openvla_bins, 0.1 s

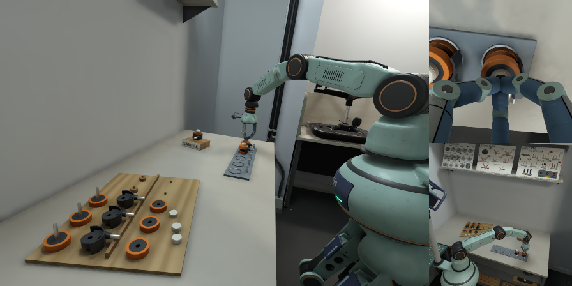R 188 -31 1244, -10 95 28, 62 -16 77, 0, tips 0 -7 143, 6 3 143, -6 3 143. Base. Camera 391, 9 -95 -29

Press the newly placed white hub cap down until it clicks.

124 120 120 128 128 128 89 128 117 129 137 134 129 121 132 129 128 128 128
